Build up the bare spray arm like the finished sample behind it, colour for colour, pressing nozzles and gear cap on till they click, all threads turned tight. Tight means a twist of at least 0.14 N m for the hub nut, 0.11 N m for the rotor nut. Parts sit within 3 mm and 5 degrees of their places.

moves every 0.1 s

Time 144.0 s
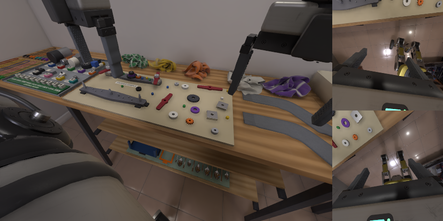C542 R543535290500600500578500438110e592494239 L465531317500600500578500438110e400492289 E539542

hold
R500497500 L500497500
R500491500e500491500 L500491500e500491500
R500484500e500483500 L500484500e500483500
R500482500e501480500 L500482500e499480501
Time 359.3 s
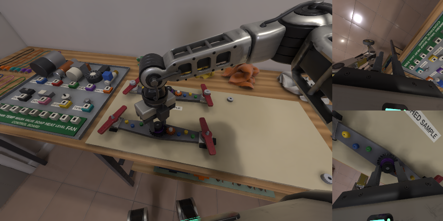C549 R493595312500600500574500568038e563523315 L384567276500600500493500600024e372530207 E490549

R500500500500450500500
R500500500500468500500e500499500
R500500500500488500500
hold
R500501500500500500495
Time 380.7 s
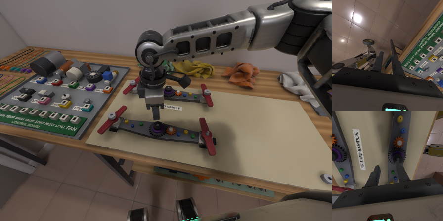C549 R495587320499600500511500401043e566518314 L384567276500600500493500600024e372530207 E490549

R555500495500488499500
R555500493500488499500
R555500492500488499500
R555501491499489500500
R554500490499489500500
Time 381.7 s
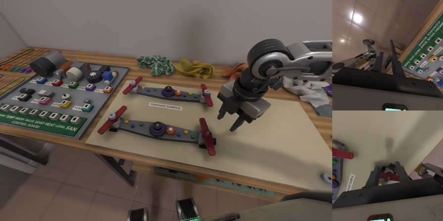C549 R552587308499600501552501415043e619524279 L384567276500600500493500600024e372530207 E490549

R551500479499489499500
R550500477499489499500
R550500476500488499500
R550500475500488499500e507524430
R549500473500488499500e499525430
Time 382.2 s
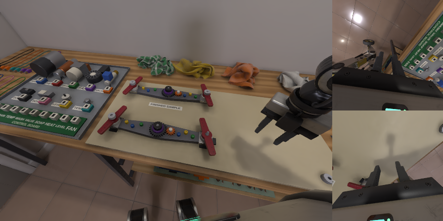C549 R579587296500600500569500428043e629535243 L383567276500600500493500600024e372530207 E490549

R548500472500488500500e491522433
R548500471499488500500e486517438
R548501471499488499500e483506444
R547501471500488499500e481496449
R545503472500489499500e481492456
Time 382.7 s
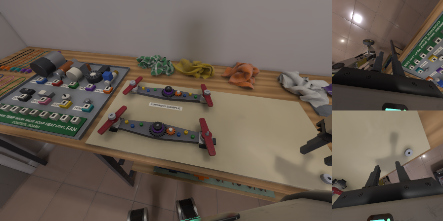C549 R604587280500600500583500445043e621541211 L384567276500600500493500600024e372530207 E490549

R540507474500490500500e483485465
R531513480500491499500
R520517487500493499500
R510516494500496499500
R503512498500498500500
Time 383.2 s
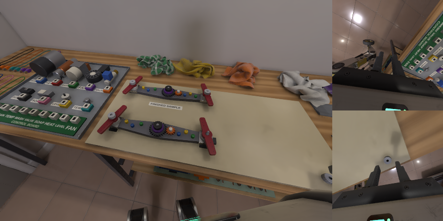C549 R618593271500600500590500457043e615537199 L384567276500600500493500600024e372530207 E490549

R500506500
hold
hold
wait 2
R499505501 L505501503
R499511502 L511503507500499500500
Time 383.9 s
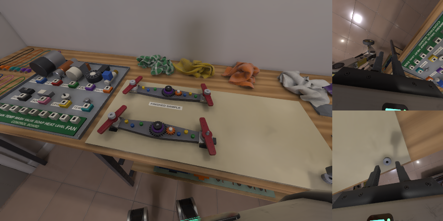C549 R618595271500600500590500457043e615537199 L384567277500600500493500600024e372529208 E490549

R500517502 L518505512500495500500
R500519501 L523506515500491500500
R500516500e503493505 L527507518500486500500
R500510500e503490504 L530507520500483500513
L532508520500481500500
